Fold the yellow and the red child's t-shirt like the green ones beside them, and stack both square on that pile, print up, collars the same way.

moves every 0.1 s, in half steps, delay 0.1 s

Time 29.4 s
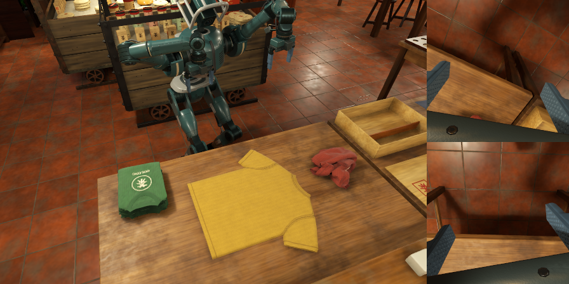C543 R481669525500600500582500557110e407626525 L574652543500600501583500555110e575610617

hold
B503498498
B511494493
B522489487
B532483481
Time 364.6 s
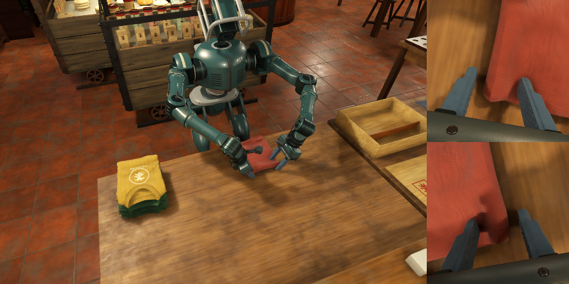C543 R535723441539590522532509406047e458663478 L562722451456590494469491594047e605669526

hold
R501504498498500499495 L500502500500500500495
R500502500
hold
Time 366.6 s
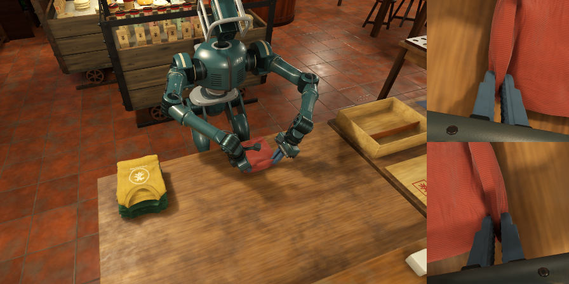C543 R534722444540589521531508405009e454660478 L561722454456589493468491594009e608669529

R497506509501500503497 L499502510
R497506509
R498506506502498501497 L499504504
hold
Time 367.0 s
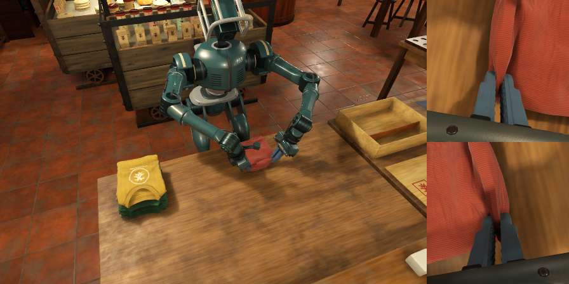C543 R533722445539589521532509406008e453660478 L560722455456589493468492594008e609669530

hold
hold
R499500502497500501500 L499496502501500498500
R499492504 L499490504499500497500
R498482506496500499500 L499480504496500499500e510480508
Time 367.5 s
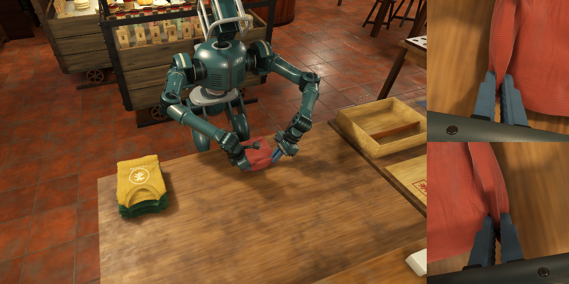C543 R533721446539590520532508405008e452659478 L560721456457590493468492594008e610668530

R498474506494500498500 L499472504494500498500
R497468508492500497500 L498466506492500497500
R497464508492500497500 L497466508492500497500
R497462508492500497500 L497464508492500497500
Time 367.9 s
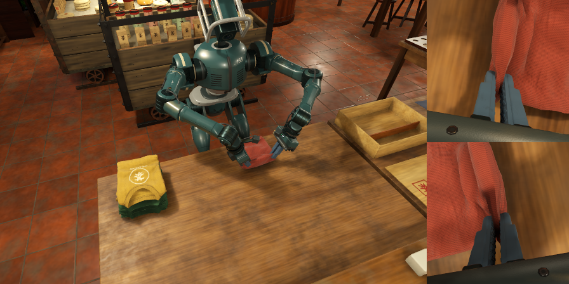C543 R533713447541590515531501405008e448655479 L560713457458590487468499595008e613663532

R497460508492500497500 L497462508492500497500
R497460508492500497500 L497462508492502497500
R497460509492498497500 L499460508492500497500
R497460509492498497500 L497460509492500497500
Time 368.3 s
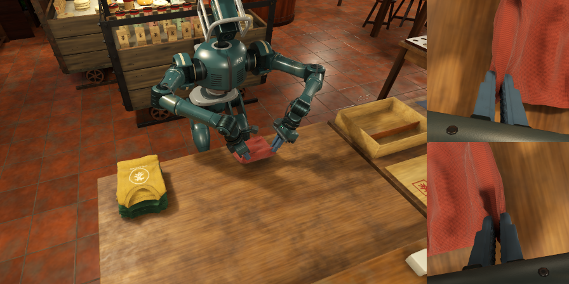C543 R532705449543590510532495405008e444650480 L559705459460590482468505595008e615659535

R496460511492500497500 L497458509492500497500
R496458513491500497500 L496458511491500497497
R495456515491500497500 L495456515491500497500
R494456517491500497500 L495456515491500497500
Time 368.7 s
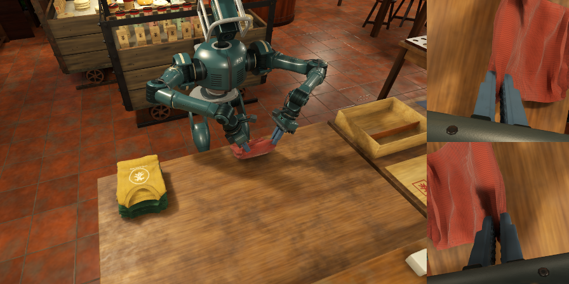C543 R531697452545589505532489406008e439645482 L558697461462589477469511594008e618654538

R494456517491500497500e480466514 L495456515491500497500
R495454515491500497500e480468514 L495456515491500497500
R495452515491500497500 L495454515491500497500
R496452513491500497500 L496452513491500497500
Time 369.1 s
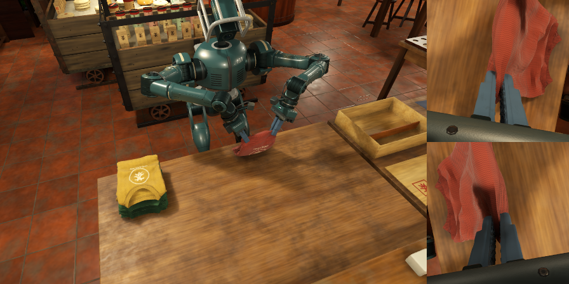C543 R530687455547588498531482407008e435639485 L557687464464588470469518593007e620649541

R494452511491500497500 L496452511491500497500
R497450508491498497500 L497450508491500497500
R499448504491500497500 L499450504491500497500
R501448498490500499500 L501448496491500497500
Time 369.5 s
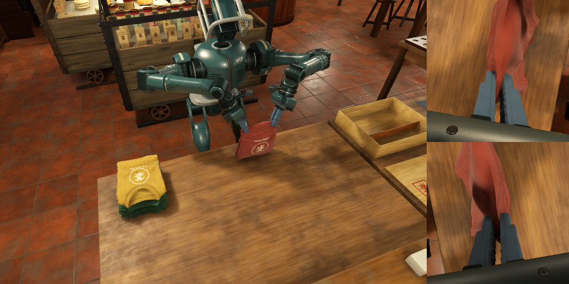C543 R530676457549587492531474408008e432635487 L557676466466587464469526592007e620645544

R503448492490500499500 L503448491491500497500
R505448485491500497500 L505448485491500497500
R507446479489500496500 L507446479491500497500
R508446475489500496500e515478507 L509446473489500496500
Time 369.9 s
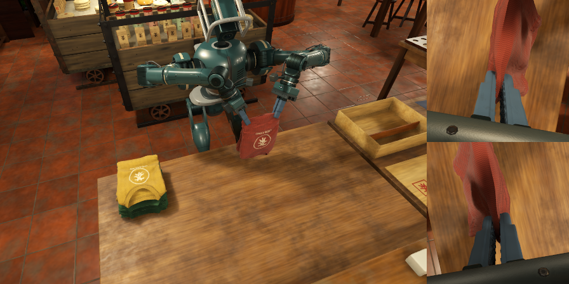C543 R531663453551585485530466411008e434631489 L558663462468585457470534589007e618640543

R510442470491500497500e519478506 L511444468489500496500
R512442464491500497500e527482503 L512442464491500497500
R513444462491500497500e529484501 L513444460491500497500
R514444458491500497500e533486503 L514444458489500496500
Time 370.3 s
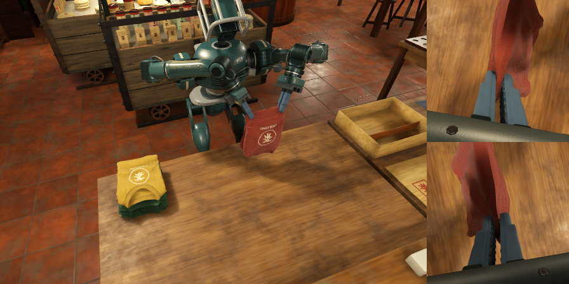C543 R533652446553583480529460413008e439627490 L560652455470583452471540587007e613635541

R513448460491500497500 L513450460491500497500
R512458466492500497500 L512458466492500497500
R508470475494500498500 L509470473494500498500
R504484487 L504484487
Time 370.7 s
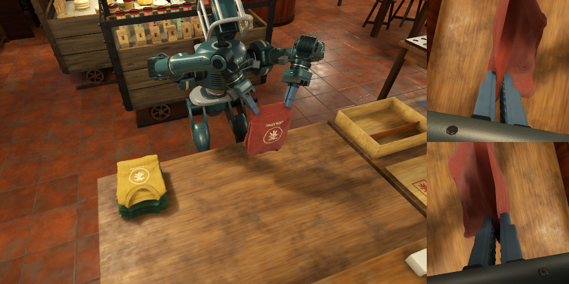C543 R536643439554581476529455415007e446625490 L563643448471581448472545585007e607632537

hold
R500500500498500499500
hold
hold
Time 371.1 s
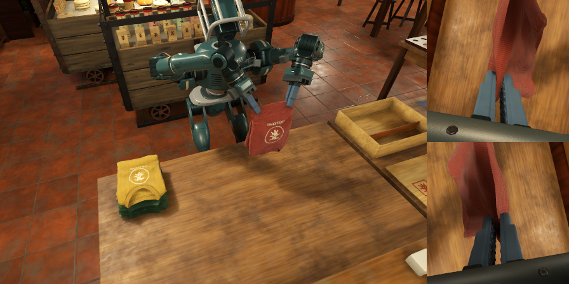C543 R536642438554580475528455416007e446625490 L563643447472580448472545585007e607632537

hold
hold
hold
hold
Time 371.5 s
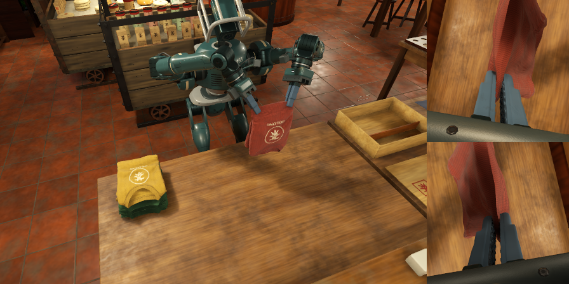C543 R536642438554580475528454416007e446625490 L563643447472580448472545585007e607632537

hold
hold
hold
hold
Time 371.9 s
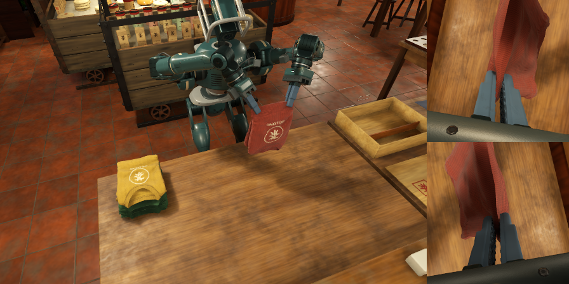C543 R536642438554580475528454416007e446625490 L563643447472580448472545585007e607632537

hold
hold
B501498500
B501495500
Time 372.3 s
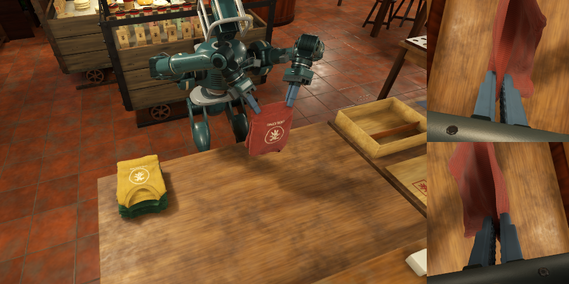C543 R536642438554580475528454416007e446625490 L563643447472580448472545585007e606632537

R499500497 B500492500
B500490500
B500487500
B500485500
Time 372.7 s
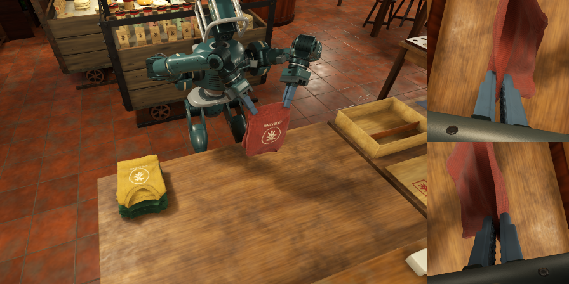C543 R532642437554580475528454416007e442625488 L559643446472580448472545585007e603632535

B500482500
B500479500
B500477500
B500475500
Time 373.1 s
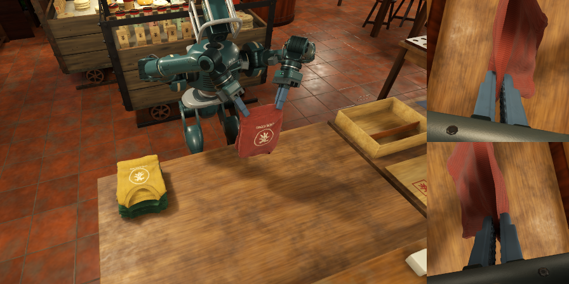C543 R522642433554580475528455416007e434625485 L549643442472580448472545585007e594632533

B500473500
B500471500
B500469500
B500468500
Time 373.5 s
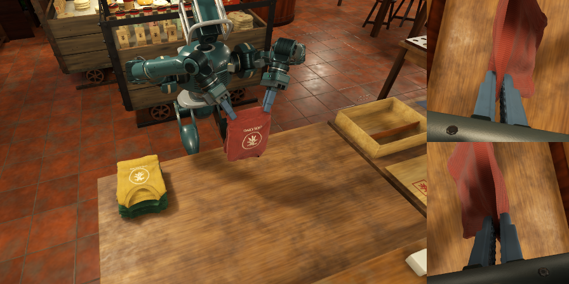C543 R512642430554580475528455416007e422625481 L539643439472580448472545585007e582632529

B500466499
B500464499
B500463500
B500463500
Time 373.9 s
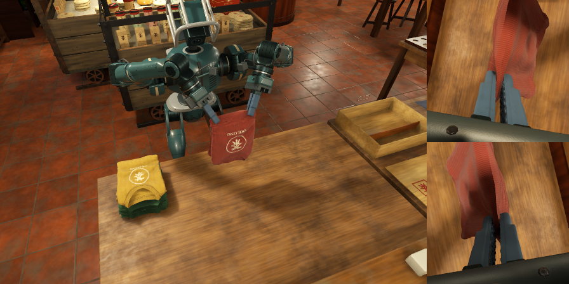C543 R497642425554580475528455416007e407625477 L524643434472580448472545585007e568632524

B500462500
B500461500
B500460500
B500460500
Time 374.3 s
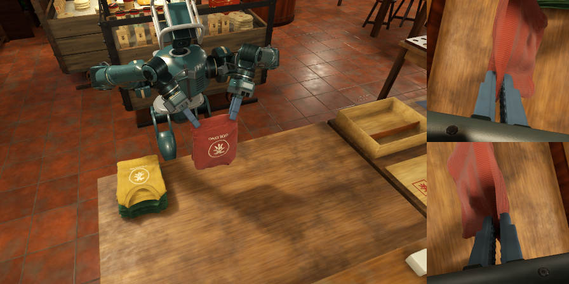C543 R479642419554580475528455416007e391625471 L506643428471580448472545585007e552632518

B500460500
B500460500
B500460500
B500461500
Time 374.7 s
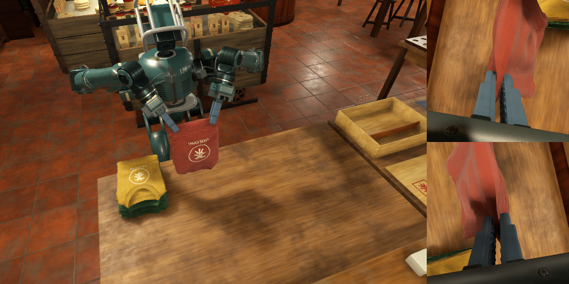C543 R464642414554580475528455416007e375625466 L491643423472580448472545585007e535632513

B500462499
B500463499
B500463500
B500465500
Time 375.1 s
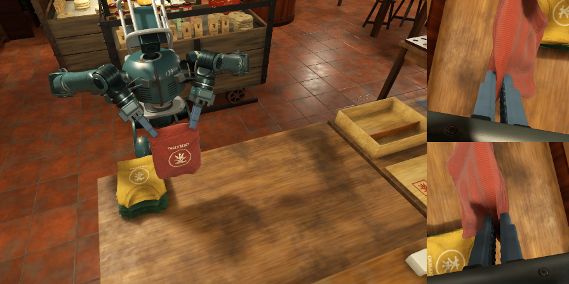C543 R446642408554580475528455416007e359625461 L474643417471580448472545585007e520632507

B500466500
B500468500
B500469500
B500471500
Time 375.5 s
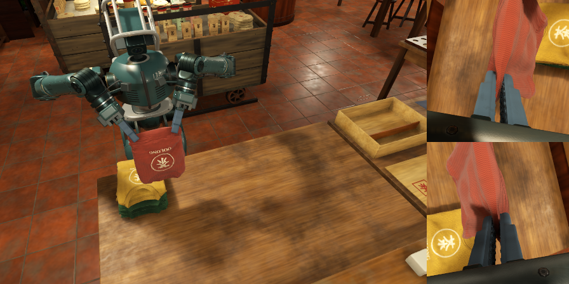C543 R435642404554580475528455416007e346625456 L462643413471580448472545585007e506632503

B500473500
B500475500
B500477500
B500480500
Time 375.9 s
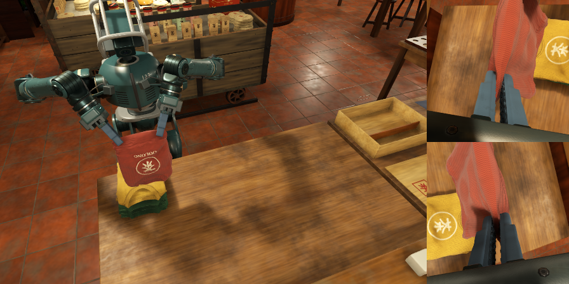C543 R423642400554580475528455416007e335625453 L450643409471580448472545585007e495632499

B500483500
B500485500
B500487500
B500490500
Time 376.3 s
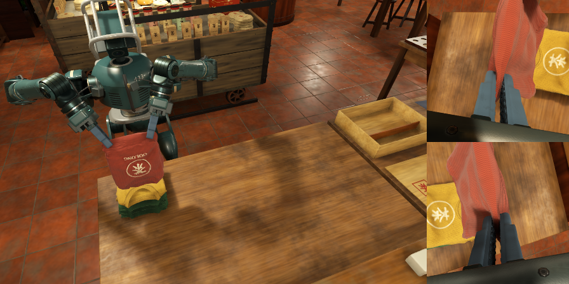C543 R418642399554580475528455416007e329625450 L445643408471580448472545585007e489632497

B500493500
B500496500
hold
hold
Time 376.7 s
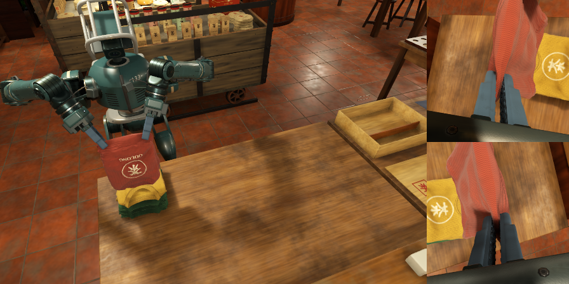C543 R416642398554580475528455416007e327625450 L443643407472580448472545585007e487632497

hold
hold
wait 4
R503502492 L503502492
R505504485498500499500 L505504485498500499500
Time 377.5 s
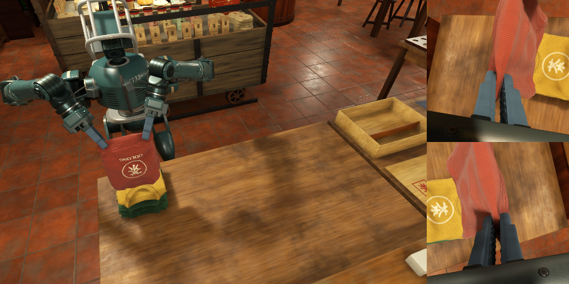C543 R416642398554580475528454416007e327625450 L443643407471580448472545585007e487632496

R508508477 L508508475
R508508471498500499500 L510508470496500499500
R508510469496500499500 L509510467
R508512469496500499500 L509512467496500499500
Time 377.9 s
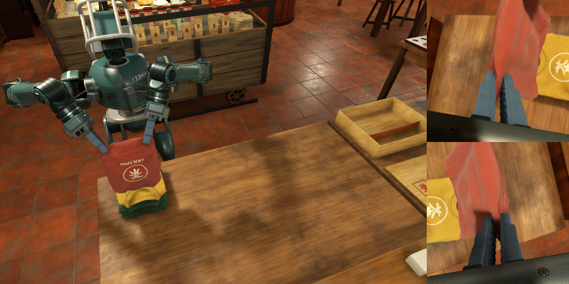C543 R418644393554580474528454416007e331627448 L445644401472580447472547584007e484633493

R508514469496500499500 L510514470
R510514472496500499500 L509514473496500499500
R508516475496500499500 L508514475496498499500
R504514480496500499500 L505514478496498499500
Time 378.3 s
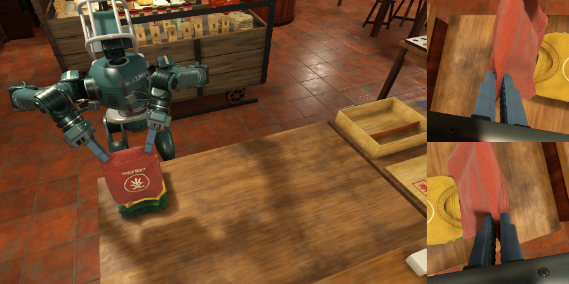C543 R420647386555579472528451417007e335629447 L447647395472579445473548583007e481635491

R503516484496500499500 L504516482496500499500
R504518487496500499500 L505518485496500499500
R504522487 L505522485496500501500
R502522488496500499500 L504524487496500501500
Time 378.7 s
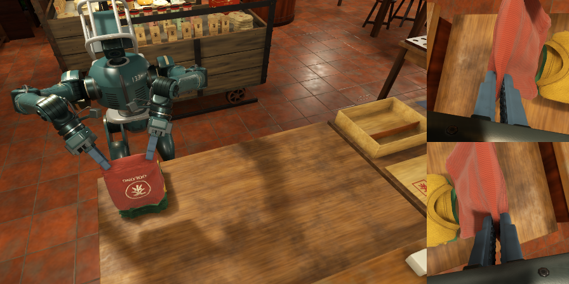C543 R421651383556578471528449418007e336632446 L448651391473578443473550582007e481638489

R501524490 L504524489496500499500
R501524492 L503522491
R503520492498500499500 L503520492498500499500
R501516496496500499500 L502516494496500499500
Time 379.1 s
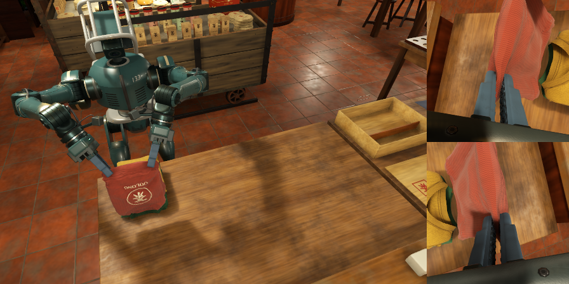C543 R421656381556577470528448419007e335634444 L448656389473577442473552581007e482640489

R500510500 L500512500
R497506503498500499500 L498506506498500499500
R497504509496500499500 L496504511498500499500
R494504517 L497504516
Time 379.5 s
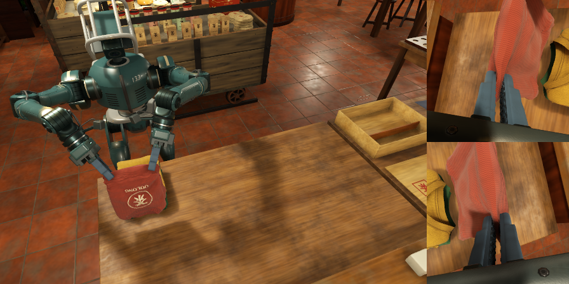C543 R421659381557576468527446420007e332635444 L448659390474576440473554580007e484641490

R492502523 L493504521498500499500
R492502525498500499500 L491502527496500499500
R490502528 L492502529
R489502532498500499500 L492502531498500499500
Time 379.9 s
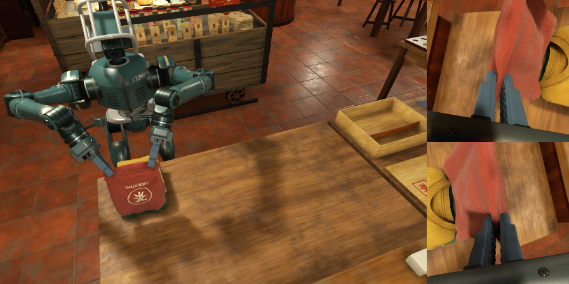C543 R419659386557575467527445421007e326634445 L447660394474575439474555579007e490642494

R489502532496500499500 L489502532498500499500
R489504532e469488511 L489502534
R489502532498500499500 L489502532498500499500
R490502530 L492504531496500499500
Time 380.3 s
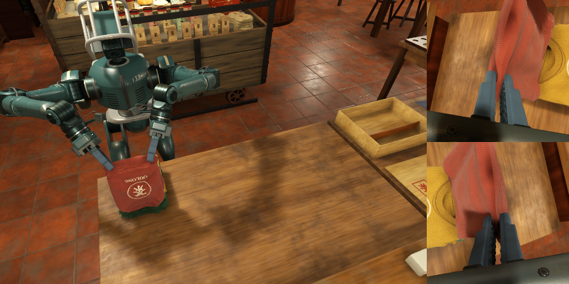C543 R417660394558574466526443422007e319632447 L444660402474574438474556578007e495641498

R490504528498500499500 L491506527
R494506525496500499500 L492506525498500499500
R492508523496500499500 L492508523496500499500
R492510523496500499500 L494510523
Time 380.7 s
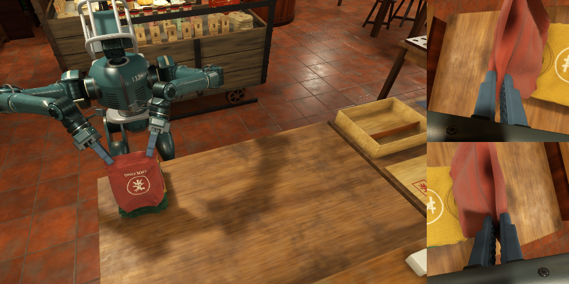C543 R415661399558573464526442423007e314631449 L443661407475573437474558577007e498642502

R493514521496500499500 L495512522496500499500
R493516521496500499500 L493516521496500499500
R494518519496500499500 L494520519497500497500
R496520520496500499500 L496520520496500499500
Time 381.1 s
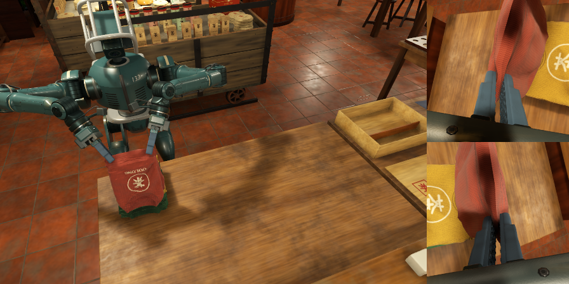C543 R414664404559572463525440424007e310631450 L441664412475572435475560576007e501643505

R496522520496500499500 L496520520496500499500
R494522519496500499500 L496524520496500499500e512502515
R494522517496500501500 L494522517496500499500
R495522515496500501500 L495520515496500499500
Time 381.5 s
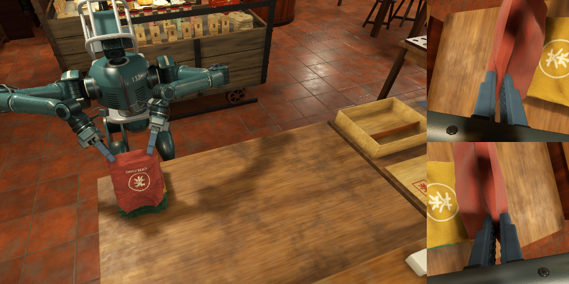C543 R412669409559570460525437426007e307632451 L440670416476570432475563574007e504644507

R496518513496500499500 L498518512496500499500
R497512509e494496506 L497514508
R498506506
L501502503
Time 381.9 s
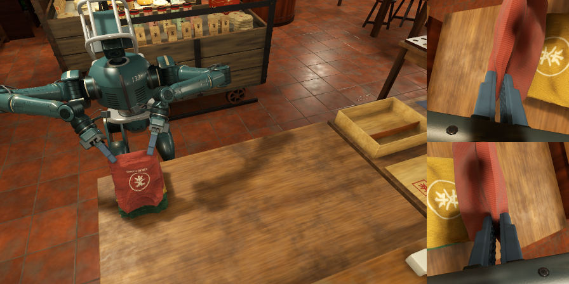C543 R412672411560569459524436427007e306632452 L439673418477569431476564573007e505645509

hold
hold
hold
hold
R499506504498500499500 L499504504498500499500
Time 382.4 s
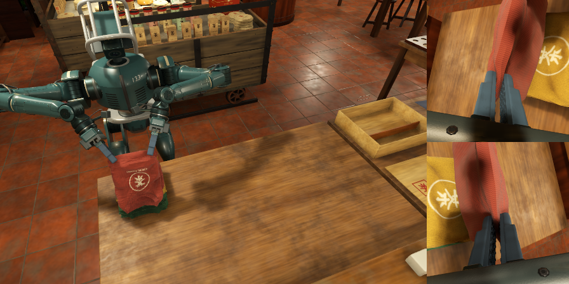C543 R412672411560569459524436427007e306632452 L439673419477569431476564573007e505645509

R499510510496500499500 L497510509496500499500
R495514515496500499500 L495514515496500499500
R494518519494500498500 L496518520494500498500
R493522521494500498500 L493520521494500498500
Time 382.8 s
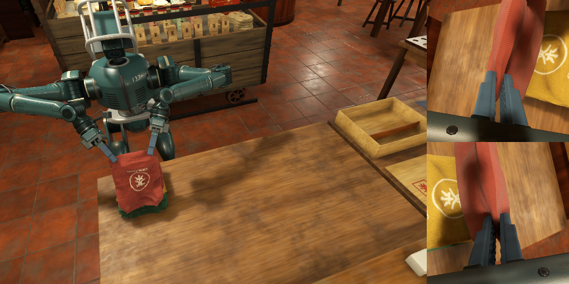C543 R411675414561567458524434429007e304633452 L438676422477567430476566571007e507646510

R492522523494500498500 L493522521494500498500
R492524523494500498500 L495522522494500498500
R492524523494500498500 L494522523494500498500
R494522523494500498500 L495522522494500498500
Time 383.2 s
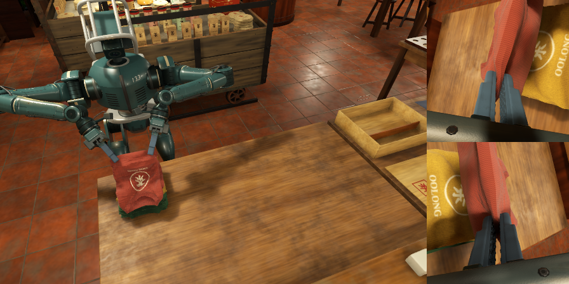C543 R409680419562565455523431432007e301635453 L437680427478564427477569568007e509649513

R495522522492500499500 L493522521495500496500
R493522521492502499500 L493522521493500496500
R493522521494502498500 L496522520492500497500
R494522519494500498500 L496520518494500498500
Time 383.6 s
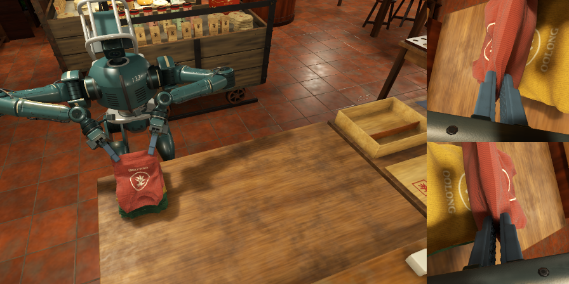C543 R408685424562562451522427435007e300637452 L436685431479561424479573565007e510652514

R494522519 L496520518496500499500e504506506
R494522519496500499500 L494522519496500499500e506506506
R496520520494500498500 L494522519494500498500
R494520517494500498500 L496522520494500498500
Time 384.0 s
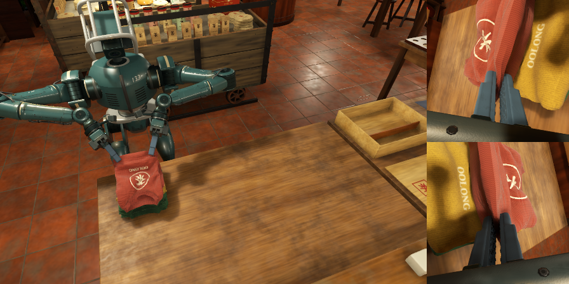C543 R407690428563559450521425438007e299641451 L434690435480559422479575562007e511654515

R494520517494500498500 L496520518494500498500
R494522517494500498500 L496520518494498498500
R496520518494500498500 L497520516494498498500
R495520515494500498500 L495520515494500498500
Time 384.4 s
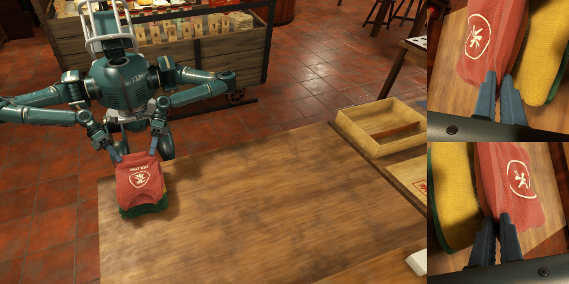C543 R406695433564556447520422441007e298645450 L433695439481556419480578559007e512657515

R496516513e505508497 L496516513
R496514511496500501500 L496514511496500499500
R497508508 L497510508
R499506504 L501506504
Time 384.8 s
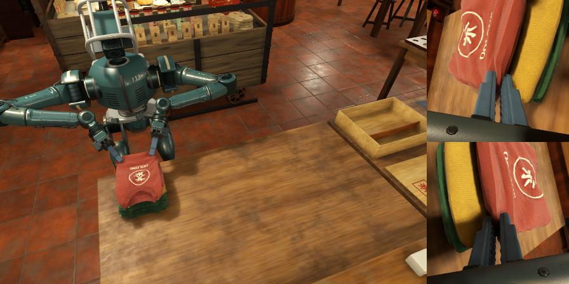C543 R405697435564554446520420443007e299647449 L433697442481554418481580557007e512660515

hold
R500500500 L500500500
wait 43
R499500502 L499500502
R499500504502500501500 L499500504502500501500
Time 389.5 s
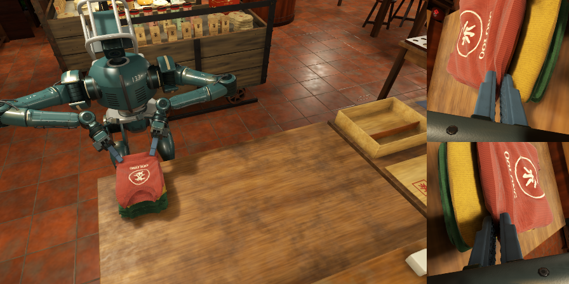C543 R405697435564555446520420443007e299647449 L433697442481554418481580557007e512660515

R497502508504500501500 L497502508504500501500
R497502508504500501500 L497500508504500501500
R497502509506500502500 L499502510506500502500
R497500509506500502500 L499502510506500502500
